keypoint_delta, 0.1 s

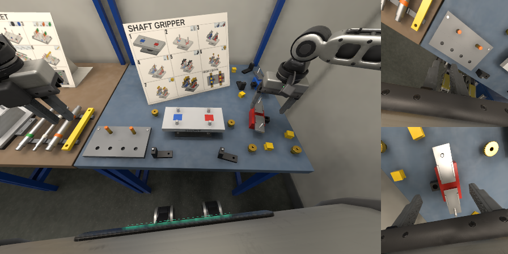R 280 343 334, 0 100 0, -96 0 26, 92. L -314 241 203, 0 100 1, 94 0 33, 22. Base. Head -6 54. Camera 429, 0 81 58, 100 0 0

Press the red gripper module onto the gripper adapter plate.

R500505500 L500500500 B500500500 E500499
